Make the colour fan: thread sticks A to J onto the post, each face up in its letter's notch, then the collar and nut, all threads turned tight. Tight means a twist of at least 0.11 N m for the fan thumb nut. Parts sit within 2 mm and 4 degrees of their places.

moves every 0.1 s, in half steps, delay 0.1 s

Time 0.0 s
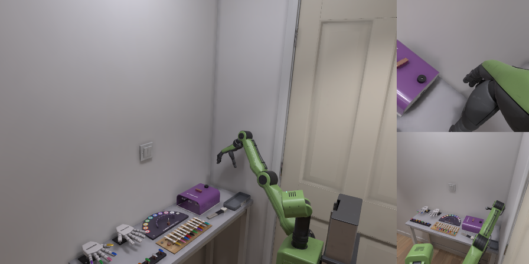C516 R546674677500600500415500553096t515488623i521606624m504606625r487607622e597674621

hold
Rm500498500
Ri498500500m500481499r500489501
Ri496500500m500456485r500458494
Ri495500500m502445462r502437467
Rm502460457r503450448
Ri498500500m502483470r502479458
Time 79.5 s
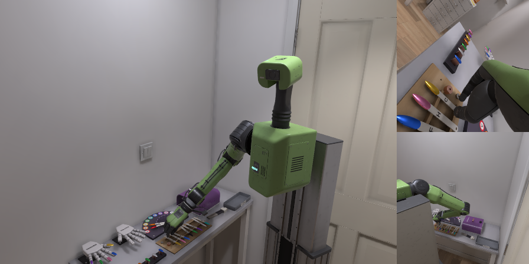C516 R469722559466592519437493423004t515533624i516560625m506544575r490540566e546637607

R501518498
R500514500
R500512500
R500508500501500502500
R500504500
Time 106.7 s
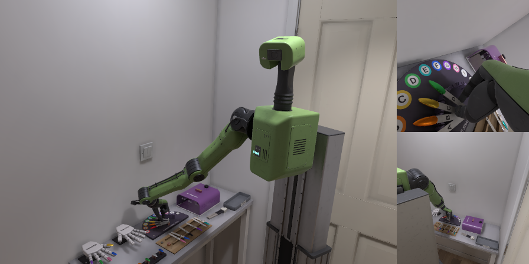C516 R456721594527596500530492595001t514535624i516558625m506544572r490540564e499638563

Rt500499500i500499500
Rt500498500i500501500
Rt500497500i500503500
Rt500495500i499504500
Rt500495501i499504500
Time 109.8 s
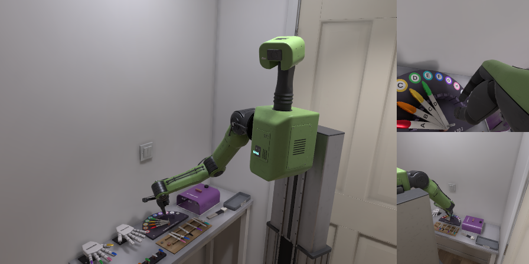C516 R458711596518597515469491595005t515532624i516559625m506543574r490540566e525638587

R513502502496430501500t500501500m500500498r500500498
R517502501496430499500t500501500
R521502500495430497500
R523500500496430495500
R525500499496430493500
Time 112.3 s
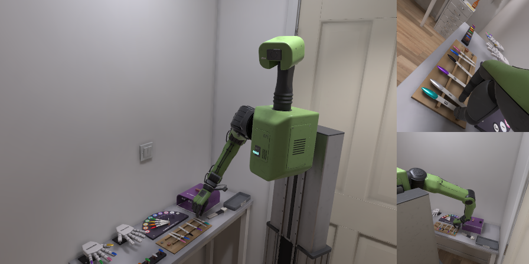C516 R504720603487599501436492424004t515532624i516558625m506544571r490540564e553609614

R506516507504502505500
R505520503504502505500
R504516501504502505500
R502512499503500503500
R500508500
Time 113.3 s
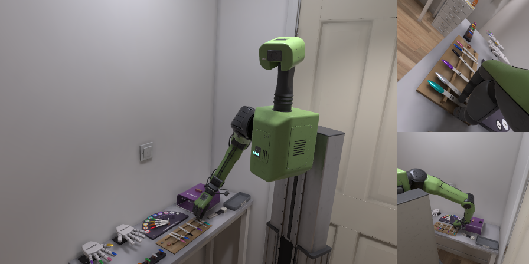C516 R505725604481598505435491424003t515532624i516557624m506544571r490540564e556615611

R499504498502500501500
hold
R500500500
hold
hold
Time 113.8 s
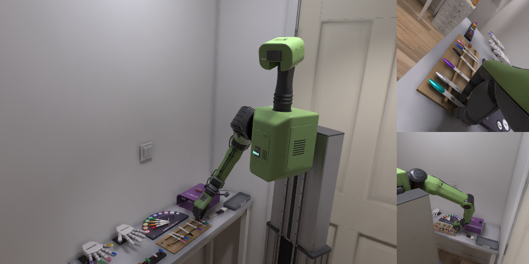C516 R504726603481598506435492424004t515532624i516558625m506544571r490540564e556615610

hold
Rt500502501i500500501m500500503r500500503
Rt500504501i500498501
Rt500504500i500497500
Rt500506500i501495500
Rt500503499i500497499r500500499
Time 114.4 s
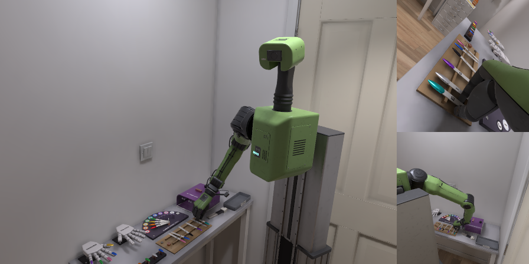C516 R504726603481598506435492424001t515535625i516558626m506543574r490540566e556615610

Rm500500499r500500498
Rm500500498
Rr500500498
hold
hold
hold
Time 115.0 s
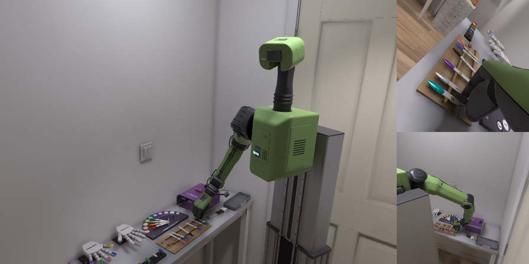C516 R504726603481598506435492424000t515535625i516557625m506544572r490540564e556615610

R500502500501502502500
R500504500
hold
R501502498
hold
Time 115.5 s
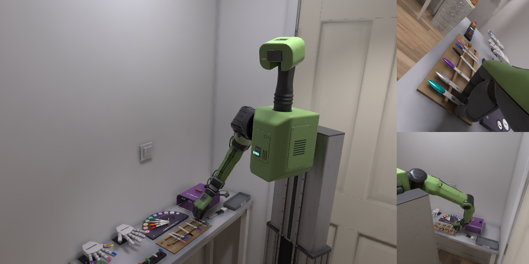C516 R504726603480598506435491425000t515535624i516557625m506544572r490540564e556616610

hold
hold
R498480501496500495500
R496458499492496486500
R482434487486490479500
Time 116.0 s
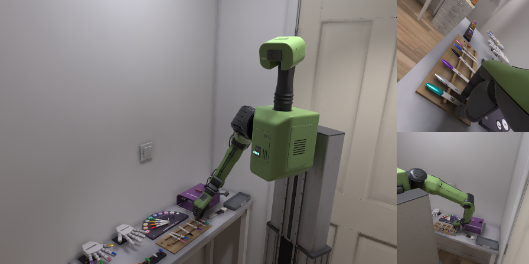C516 R504724603483598505435492425000t515535624i516557625m506544572r490540564e556615611

R464424475483486476500
R434438473492492479500
R409460481507504488500
R401486489517526495500
R405500496521544500500
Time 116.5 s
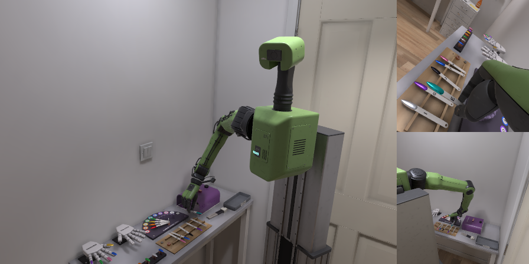C516 R487710598500600502433501425000t515535624i516557625m506544572r490540564e534597617

R413506500518558503500
R417506501513564509500
R425506501509566510500
R435506500507562510500
R454504501505548509500
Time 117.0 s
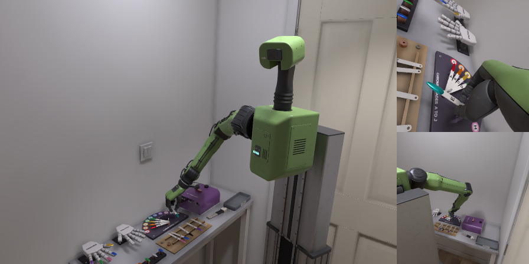C516 R467711599499599514404503472000t515535624i516557625m506544572r490540564e533605614

R473504500502530506500
R488502501501514504500
hold
hold
R500502500500500500500
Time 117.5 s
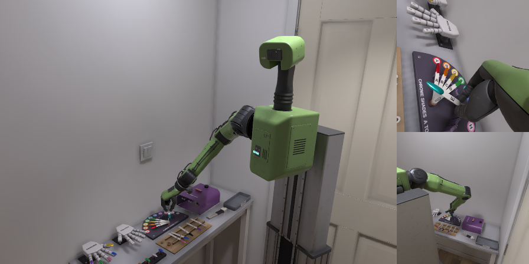C516 R463711599498599515401500486000t515535624i516557625m506544572r490540564e534609613

B500500499
B500500490
B500500477
B500500469
B500500476
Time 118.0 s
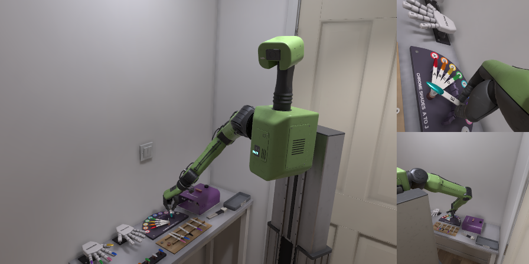C516 R468711605499599515400500491000t515535624i516557625m506544572r490540564e540609615

hold
hold
hold
hold
hold
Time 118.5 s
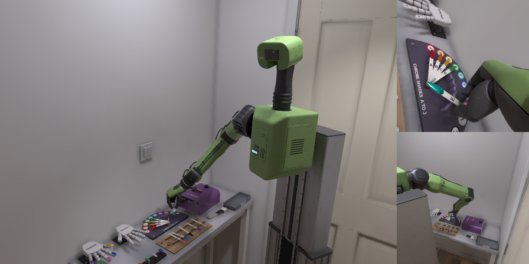C516 R469711607499599515400500493000t515535624i516557625m506544572r490540564e542609616

hold
hold
hold
R491498498502512501500
R481498499503526503500
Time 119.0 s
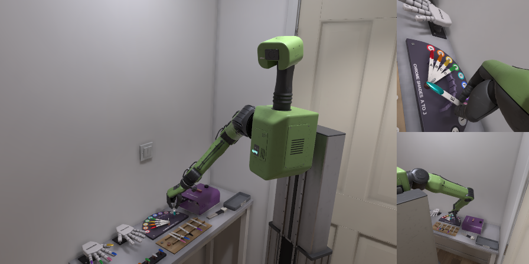C516 R469711607499599516400500496000t515535624i516557625m506544572r490540564e542610616

R468498499500546508500
R460498499497562511500
R456498500495570512500
R459500502495570512500
R466500504495570510500
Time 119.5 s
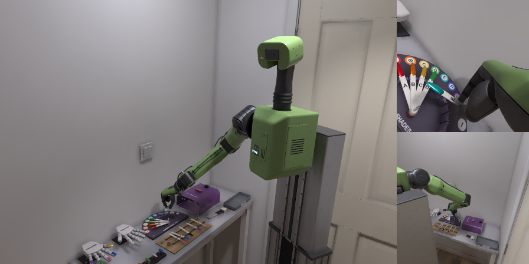C516 R461711607499599514409493542000t515535624i516557625m506544572r490540564e541620610

R470498503496572507500
R475496499497572505500
R481496491497572503500
R485496486498572501500
R489496482498572499500
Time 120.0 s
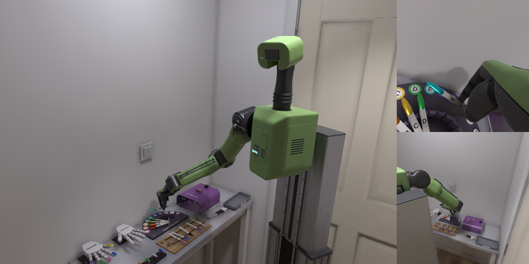C516 R454711606501599510454492588000t515535624i516557625m506544572r490540564e533634596

R492496481497572497500
R496498480499570496500
R502498479501570496500
R510500476502572493500
R515506473504570491500
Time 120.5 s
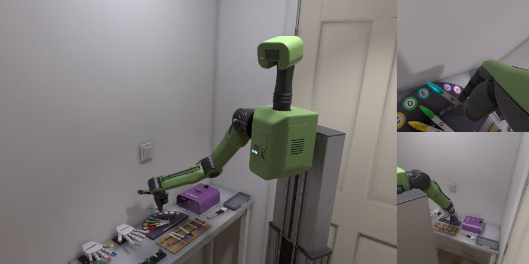C516 R453711600510599505524493597000t515535624i516557625m506544572r490540564e513640576

R519512472506562492500
R515518479505542494500
R510520491502522499500
R506514498500508500500
R502506501500502500500
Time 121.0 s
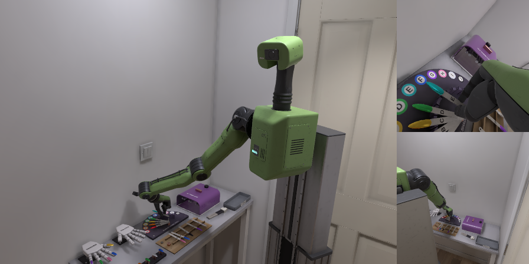C516 R457715595515599503554489583000t515535624i516557625m506544572r490540564e503639567

hold
hold
hold
hold
R502502499
R502506499
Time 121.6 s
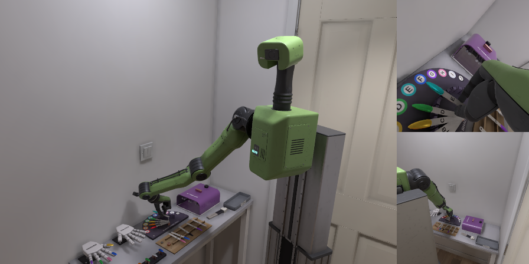C516 R457716595515599503554489583000t515535624i516557625m506544572r490540564e502639567

R502508499
R500508500498502501500
R500506500
R499506498
R500506500
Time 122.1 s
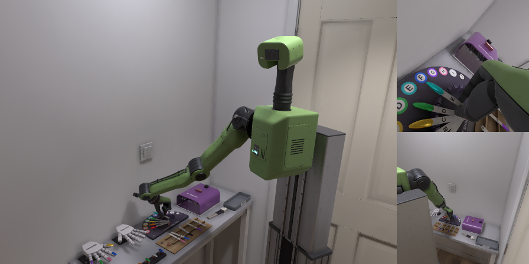C516 R457717595515599502555490583000t515535624i516557625m506544572r490540564e501638566

R500504500
R500502500
hold
hold
hold
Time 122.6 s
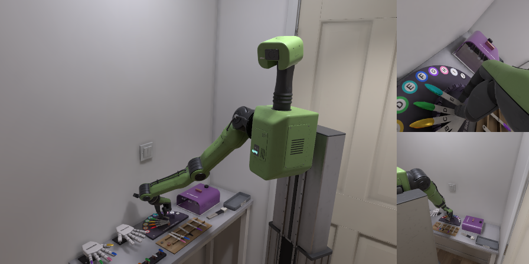C516 R457718595515599502555491583000t515535624i516557625m506544572r490540564e501638565

hold
R498500501501498502500
hold
R500500500500500500500
R501500498
R501500498
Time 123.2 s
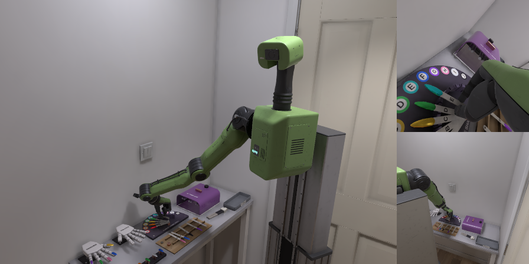C516 R457718595514599502555491583000t515535624i516557625m506544572r490540564e501638566

R502500499
R502500501
R501498502
R499498502
R498500501
